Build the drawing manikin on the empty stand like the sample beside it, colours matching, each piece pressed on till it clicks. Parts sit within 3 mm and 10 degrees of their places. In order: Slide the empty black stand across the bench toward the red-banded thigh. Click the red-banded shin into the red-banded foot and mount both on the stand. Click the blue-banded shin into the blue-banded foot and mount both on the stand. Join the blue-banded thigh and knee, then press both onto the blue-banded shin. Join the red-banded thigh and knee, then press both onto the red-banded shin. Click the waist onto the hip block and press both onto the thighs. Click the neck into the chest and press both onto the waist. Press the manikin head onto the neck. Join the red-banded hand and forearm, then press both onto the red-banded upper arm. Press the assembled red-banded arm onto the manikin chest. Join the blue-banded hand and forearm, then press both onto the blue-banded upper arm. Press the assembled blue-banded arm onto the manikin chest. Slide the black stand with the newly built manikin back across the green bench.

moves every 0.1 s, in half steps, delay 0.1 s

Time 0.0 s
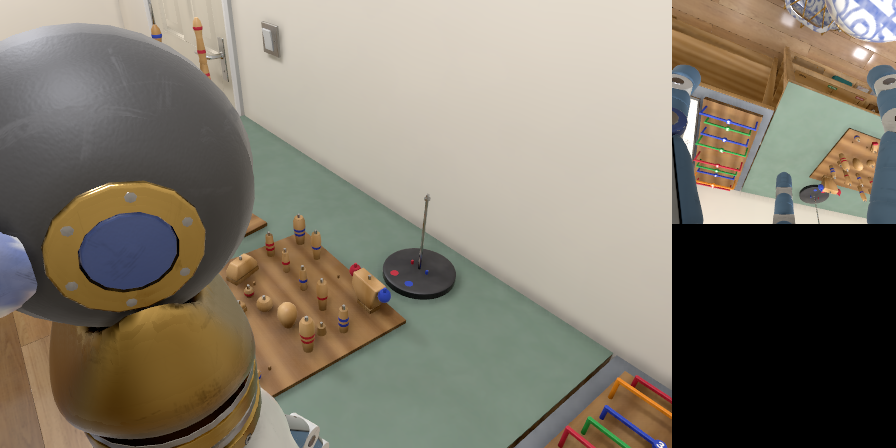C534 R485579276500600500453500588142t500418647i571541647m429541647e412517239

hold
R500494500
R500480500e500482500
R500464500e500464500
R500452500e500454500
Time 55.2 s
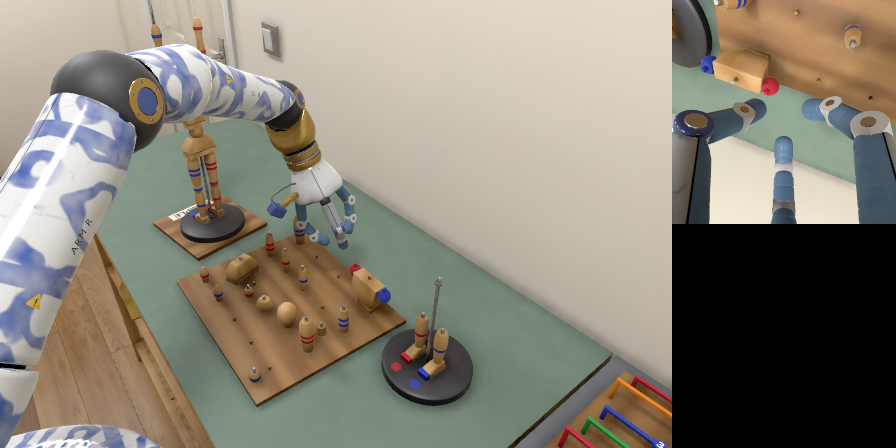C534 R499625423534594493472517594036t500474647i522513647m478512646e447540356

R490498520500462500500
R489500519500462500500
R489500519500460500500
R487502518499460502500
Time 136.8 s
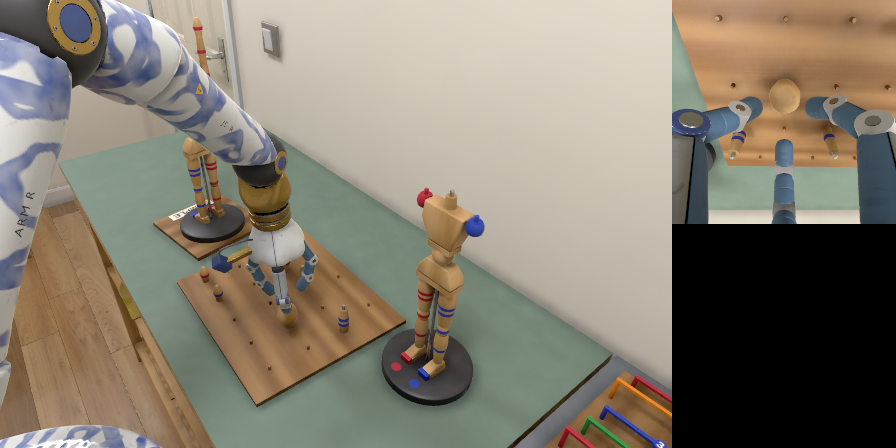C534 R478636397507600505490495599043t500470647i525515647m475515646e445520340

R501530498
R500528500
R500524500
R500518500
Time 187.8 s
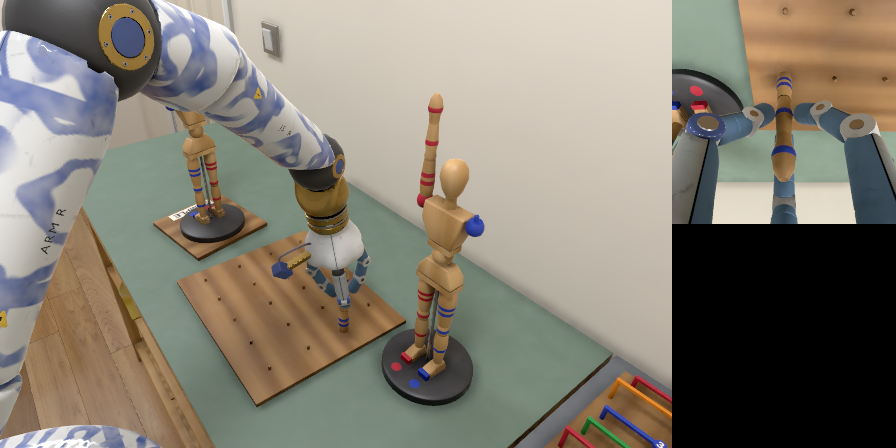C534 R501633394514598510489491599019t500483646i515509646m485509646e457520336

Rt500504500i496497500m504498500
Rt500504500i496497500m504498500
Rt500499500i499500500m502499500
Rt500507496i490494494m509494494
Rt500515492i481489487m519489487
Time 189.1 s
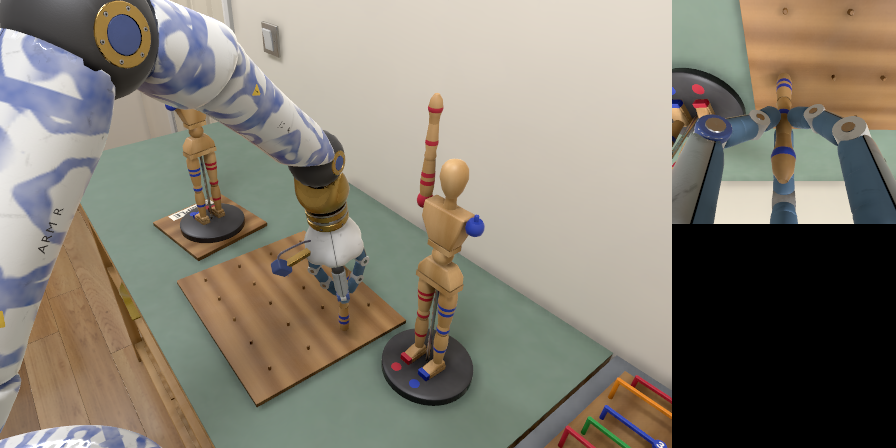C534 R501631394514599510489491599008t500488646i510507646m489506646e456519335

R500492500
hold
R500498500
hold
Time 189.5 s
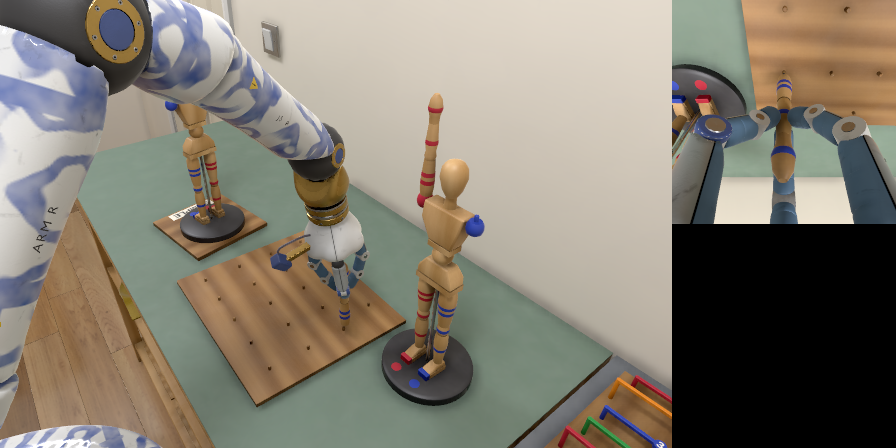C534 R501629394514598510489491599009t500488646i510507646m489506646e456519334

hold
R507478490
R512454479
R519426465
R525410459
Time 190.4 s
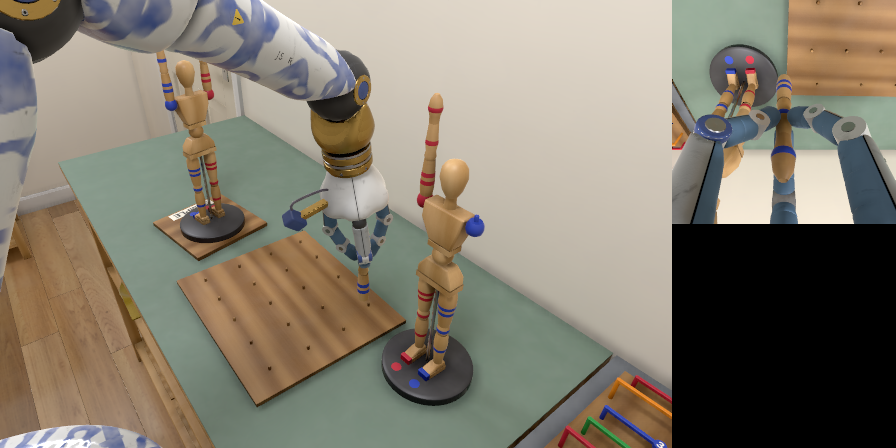C534 R509602382514599510489492599008t500488646i510506646m489506645e453509320

R527398453
R528398456498502504500m524488483
R532400458
R539402461497500501500
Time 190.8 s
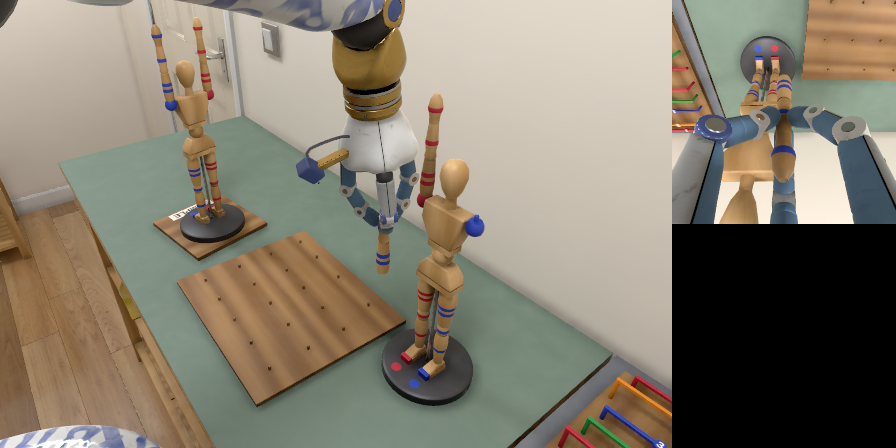C534 R515581373512599510490492599008t500488645i510506646m489506645e451504311

R554408467
R568416475497500501500
R583428485
R589438497
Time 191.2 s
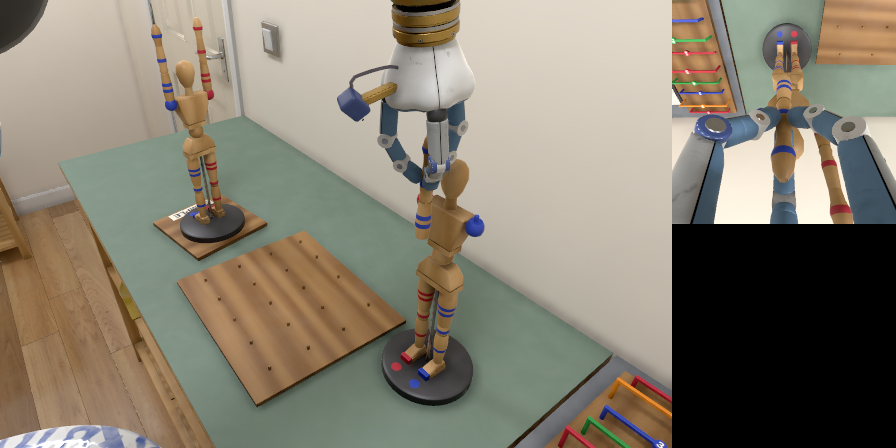C534 R526562366512599508490493599008t500488645i510506646m489506645e454505310

R576452508
R556466514500500500500
R530484512
hold
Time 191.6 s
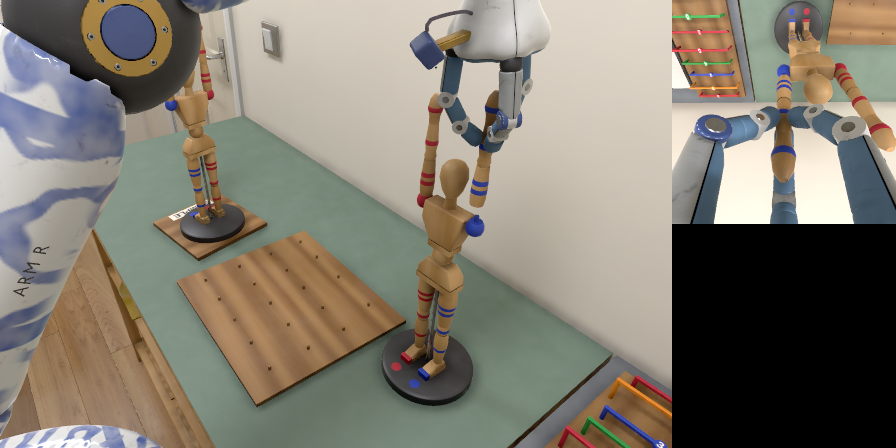C534 R540552367511599508490493599008t500488645i510506646m489506645e469515317

hold
hold
hold
hold
R502500501
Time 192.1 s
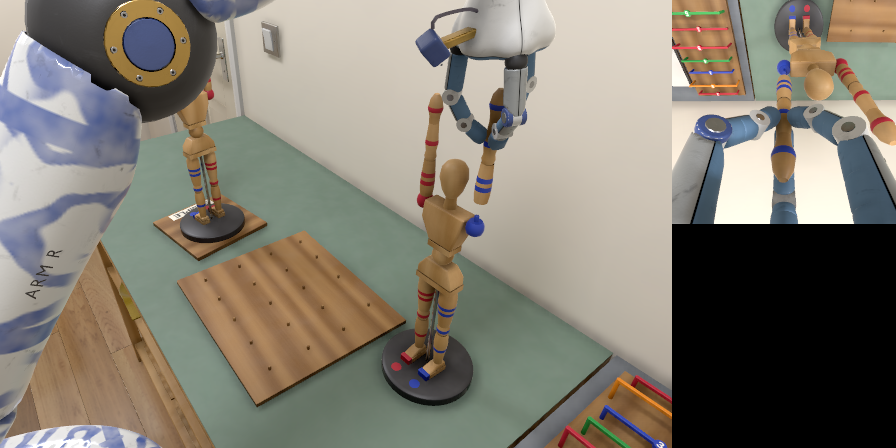C534 R541552368511599508490493599008t500488645i510506646m489506645e471516318

hold
hold
R500500500i478483482
hold
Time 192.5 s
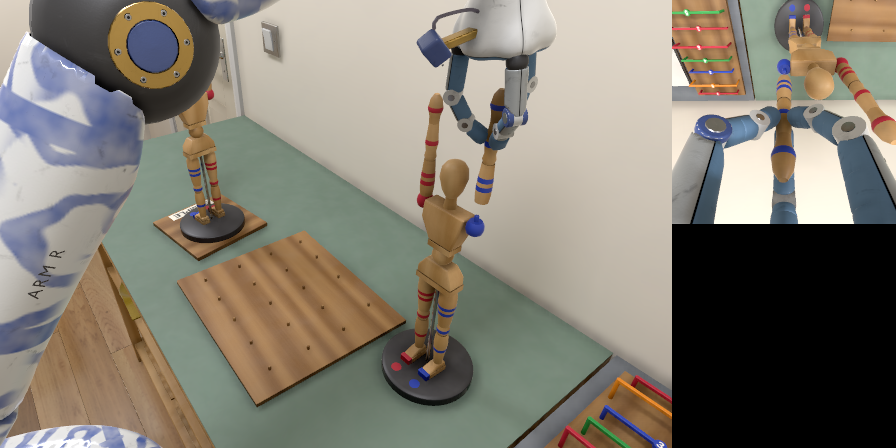C534 R541552368511599508490493599008t500488645i510506646m489506645e471517318

R500502500
R498508499
R496516498
R496520498
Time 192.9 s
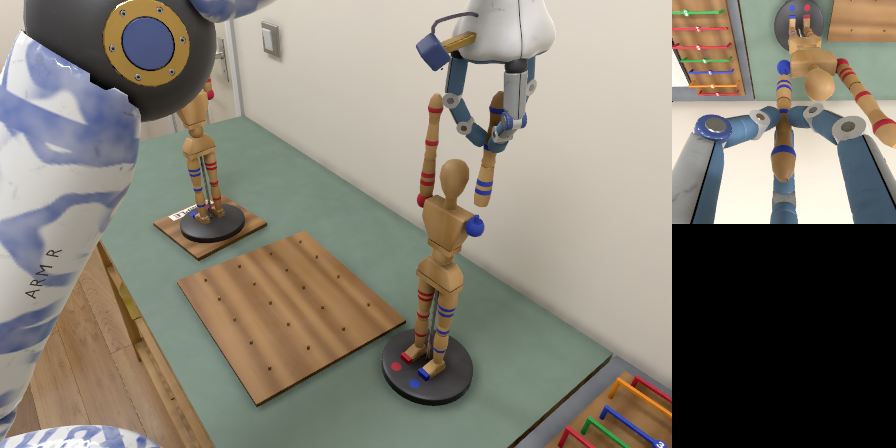C534 R541553368511599508490493599008t500488646i510506646m490506645e471516318

R498516499
R500510500
hold
hold
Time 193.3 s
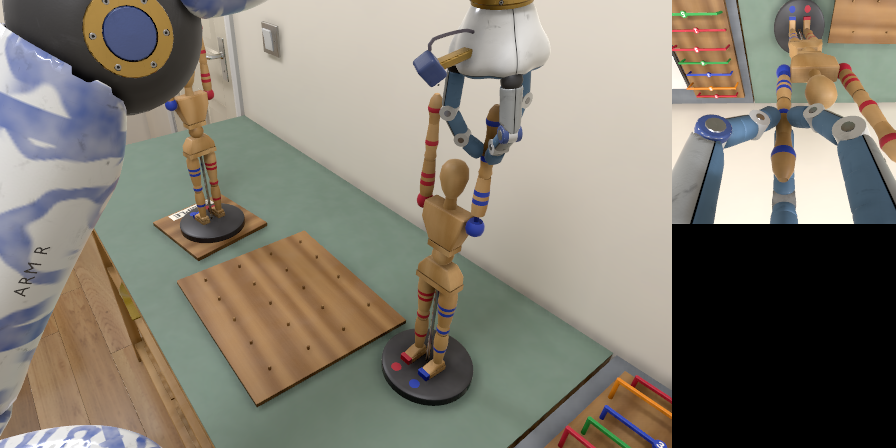C534 R541557368512599508490493599008t500488646i510506646m490506645e469515317

hold
hold
hold
R498498499
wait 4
R501502498
R501506498
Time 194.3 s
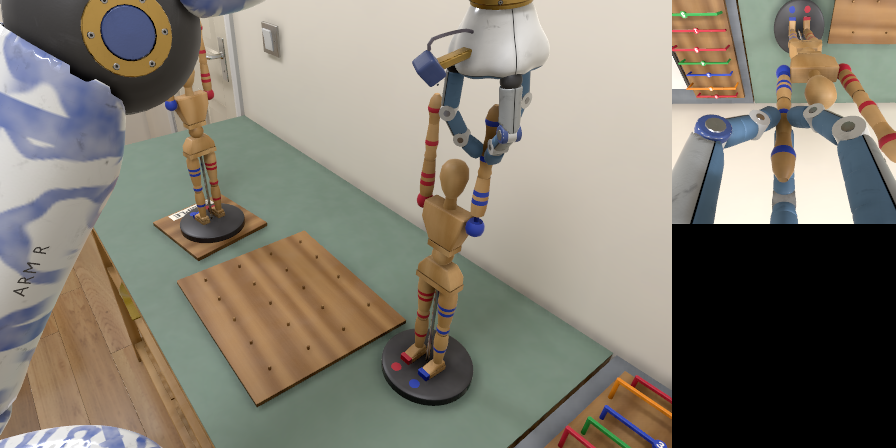C534 R541557368512599508490493599008t500488646i510506646m490506645e469515317

R501506498
R500506500
R500506500
hold
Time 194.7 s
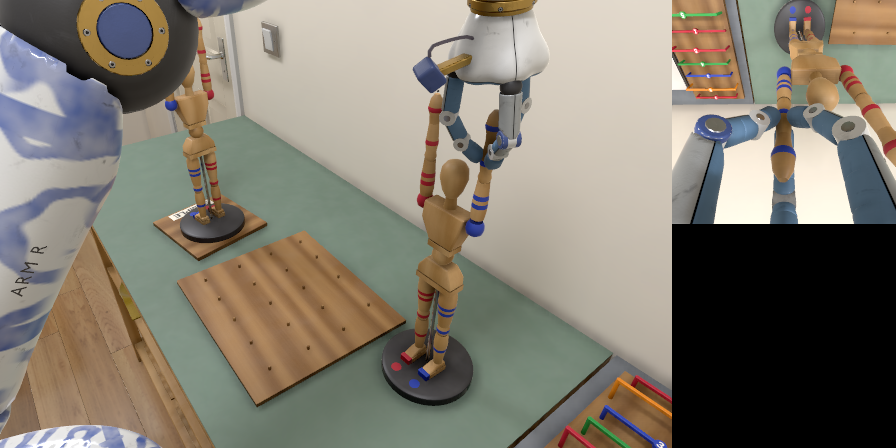C534 R541558367511599508490493599008t500488646i510506646m490506645e469515317

hold
hold
R498510499
R498522499
R498524499
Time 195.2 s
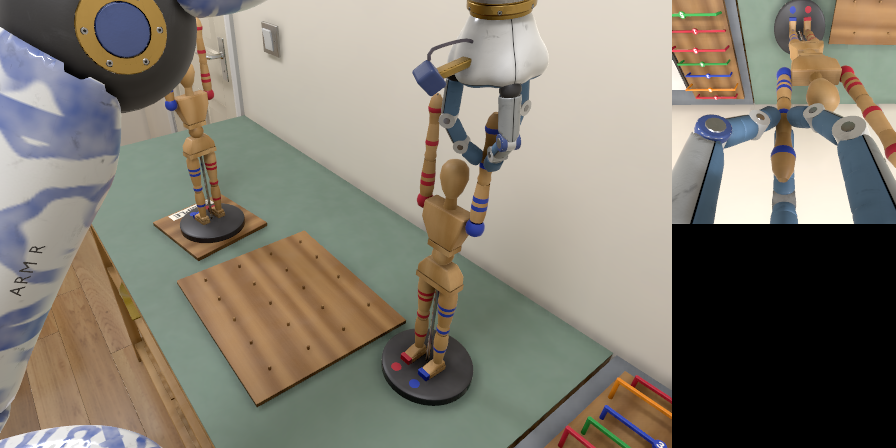C534 R541559367512599508490493599008t500488645i510506646m490506645e468514317

R501526503
Ri476486483m523486483
hold
hold
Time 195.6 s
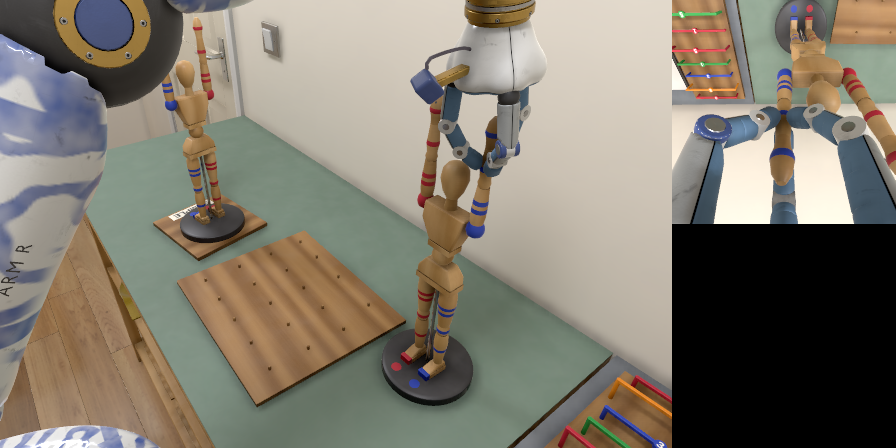C534 R541560367513599509490493599008t500488645i510506645m489506645e468513316

R500512504
R500500504
R502496505
R501494503
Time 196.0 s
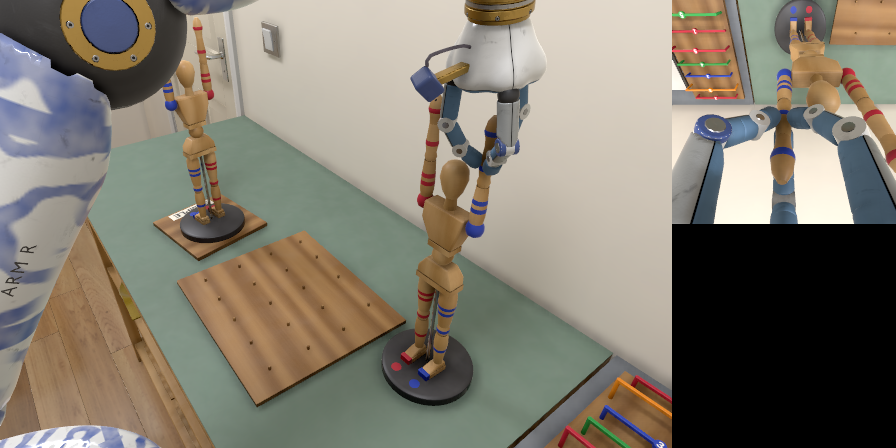C534 R540559367512599508490493599008t500488645i510506645m489506645e468514316

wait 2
Rt500514492i481489487m518489488
Rt500505498i493496497m507496497
Rt500499500i501500500m499500500
Rt500499500i501501500m499501500
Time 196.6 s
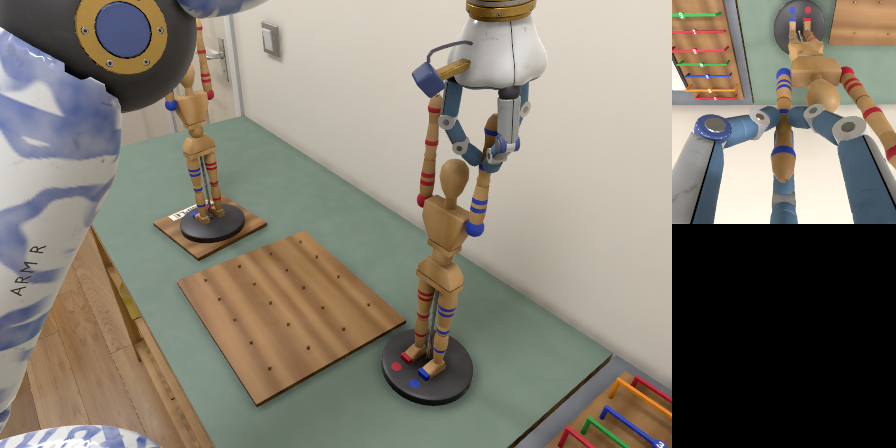C534 R541559368511599508490493599009t500487646i510506646m489506646e468514317

Rt500499499i501501499m499501499
Rt500498499i501501499m499501499
Rt500494500i506503500m495503500
Rt500488501i511506501m490506501
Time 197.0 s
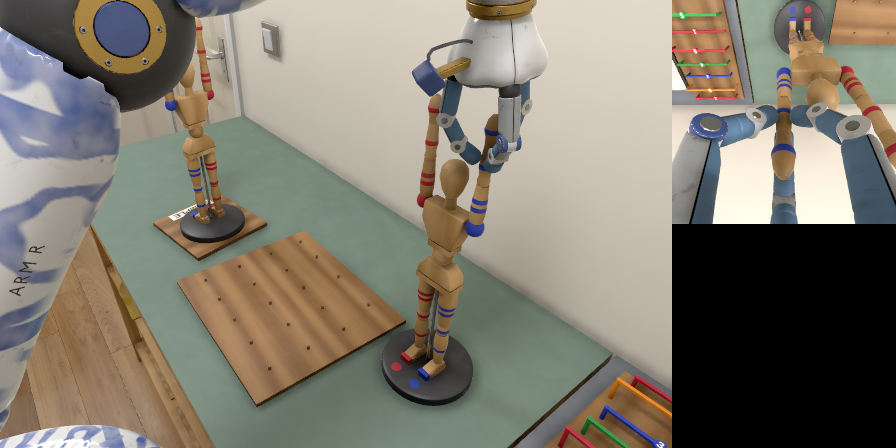C534 R541559367512599508490493599014t500485645i512508646m487508645e468514317

Rt500490501m491505501
hold
hold
Rt500499500
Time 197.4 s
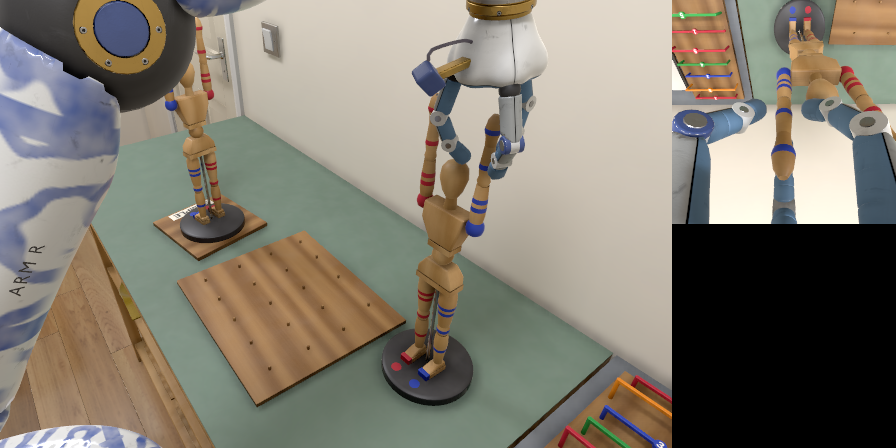C534 R541559367512599508490493599036t500474646i523514647m478513646e468514317

R499500497
R501500485
R502498472
R505498458
R506500452m499500500e485484481
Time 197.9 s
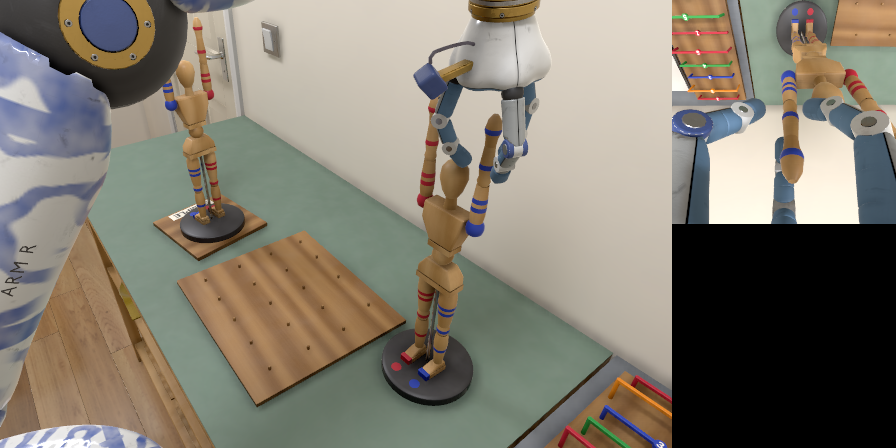C534 R541559365512599508490493599037t500473646i523514647m477513646e468513315

R503500466
hold
hold
R500500500
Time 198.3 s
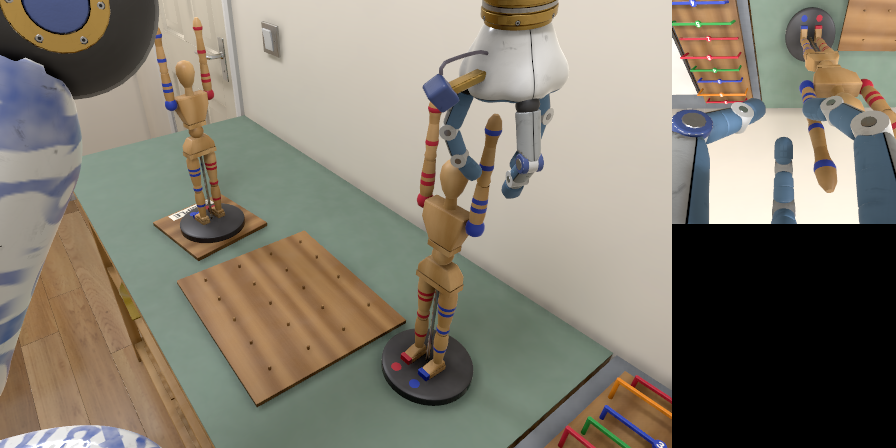C534 R541559358512599508490493599038t500473646i523514647m477513646e465511312

R499502497t500497500i503501500m498502500
R493516488500502500500t500491500i508504500m493505500
R487536476499504502500t500486500i512507500m488507500
R478558467498506504500t500483500i515509500m485509500
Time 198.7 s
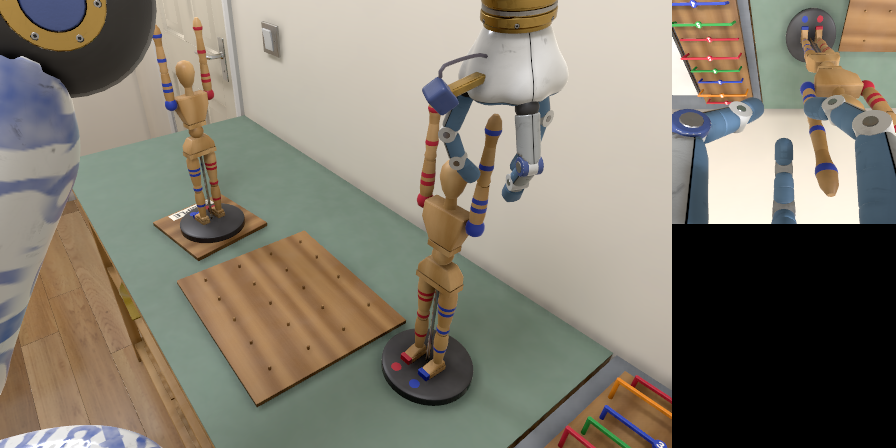C534 R541560357512599508490493599043t500470646i526515647m475515646e464510312

R476578464498508504500t500483500i516509500m484509500
R477592473498510504500t500482500i516509499m484509500
R480600486498512504500t500482500i516509499m483509500
R484606497497512505500t500482500i517510500m483510500
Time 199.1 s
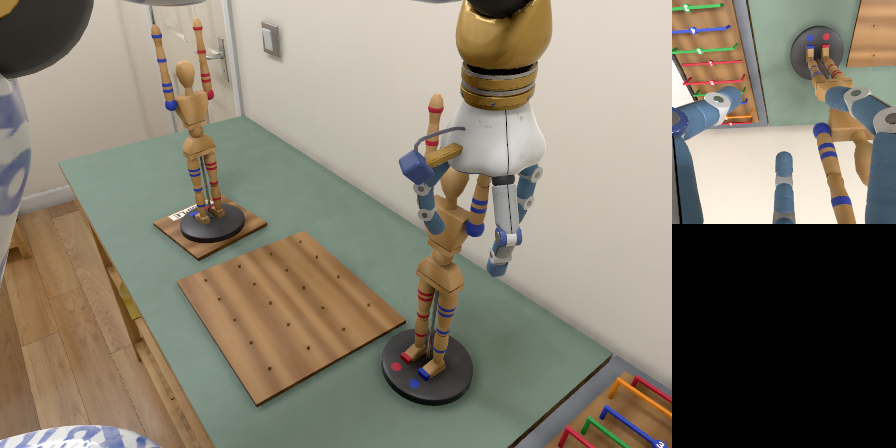C534 R537575351510599507496494600085t500449647i543525647m457525647e460507308

R487606500497512505500t500487500
R488604501497514505500
R488604501498514504500
R487604500498514504500m499501500
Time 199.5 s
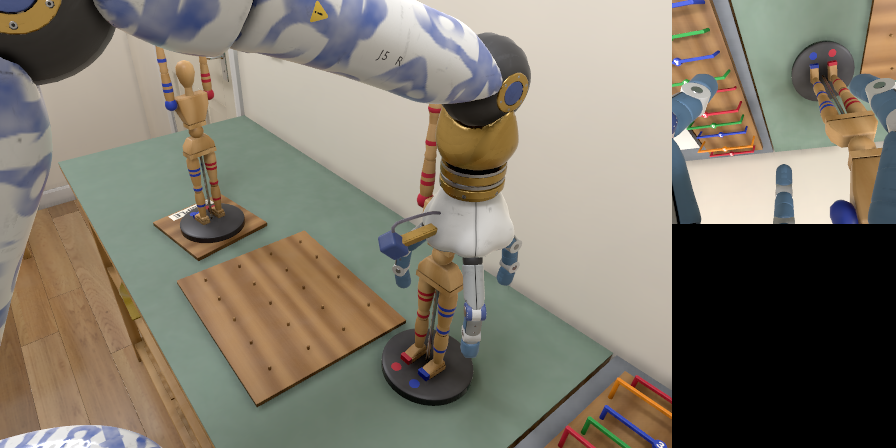C534 R534598350506600504506496600122t500431647i559534647m441534647e462509311

R488604501500512504500
R490606502500512504500
R492606503498512504500
R491604505498512504500
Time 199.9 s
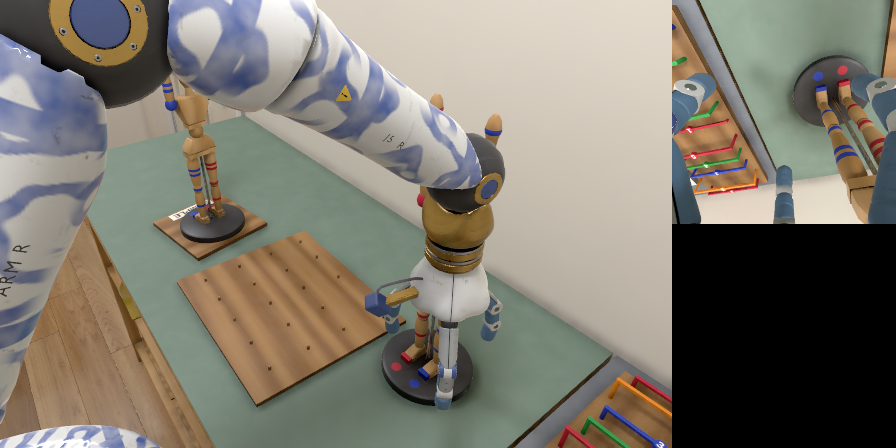C534 R531620350503600503515497599123t500430647i560535647m440535647e469514316

R489598504500510504500e533542536
R492580503501506503500e526536528
R495558502500504500500
R496530498
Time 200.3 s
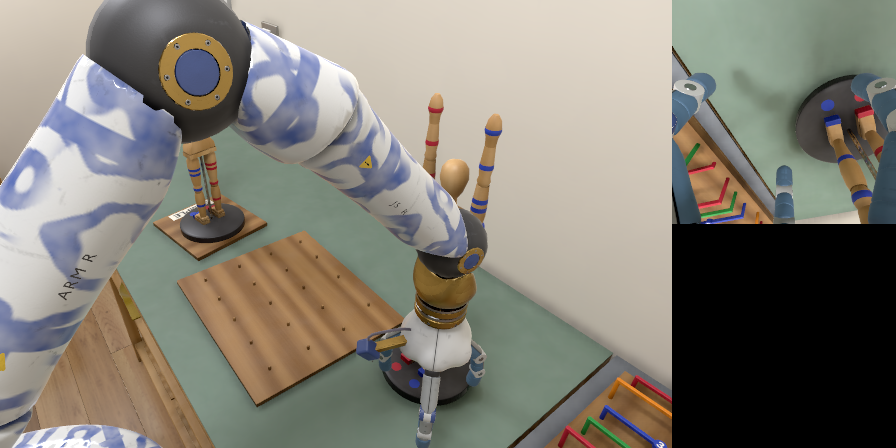C534 R529640351500600502522498597123t500430647i560535647m440535647e476523323

R498510499
hold
hold
R502516505
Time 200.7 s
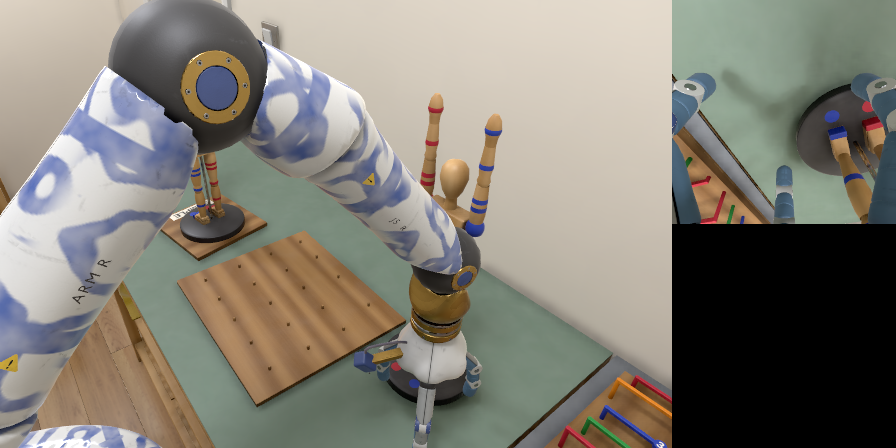C534 R529644351501600502523498597123t500430647i560535647m440535647e477525325

R503532508
R503534508
R501526507
R500516509
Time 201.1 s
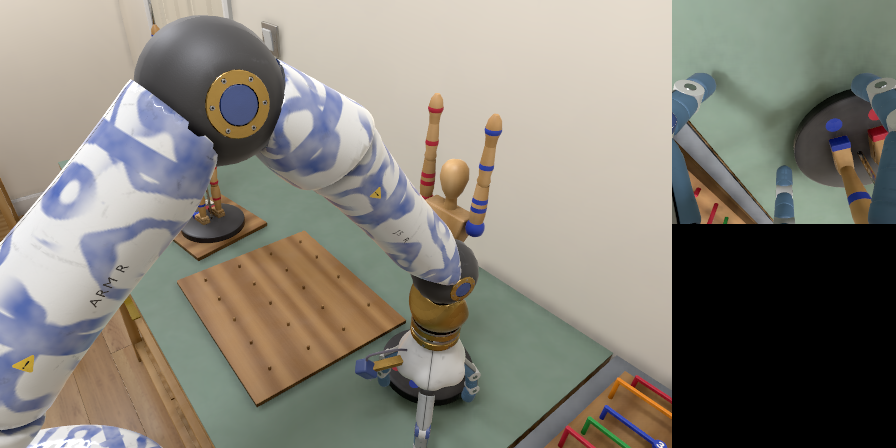C534 R529650353501600502523498597123t500430647i560535647m440535647e479528326

R503512513
R508506515
R512502517
R519498520
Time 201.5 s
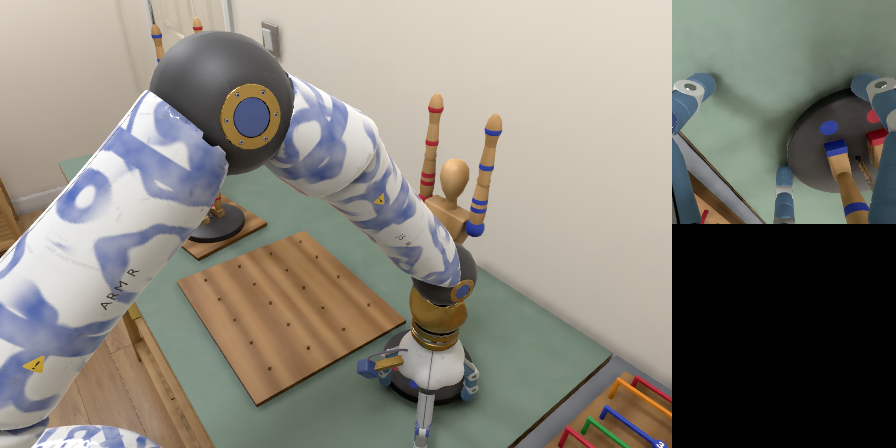C534 R530652355500600502523498597124t500430647i561534647m440535647e480530328

R530498526
R540500531i499504500
R547498536i495510500
R552498539i489515501
